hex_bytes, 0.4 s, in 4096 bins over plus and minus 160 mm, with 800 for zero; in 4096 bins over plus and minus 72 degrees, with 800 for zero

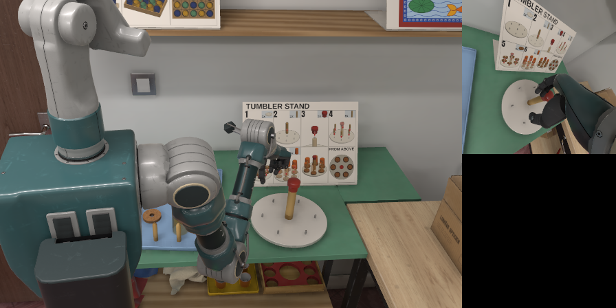R 138 765 1018, 1 100 -2, 58 1 81, 45, tips 14 17 124, 24 76 125, 7 77 126, -10 41 61, -21 39 56. Base. Camera 1867, 2 56 83, 100 -4 0

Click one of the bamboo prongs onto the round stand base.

B6D46D9467F77F352E88F8008008008008008008008008008008128297FA7FF810800800800
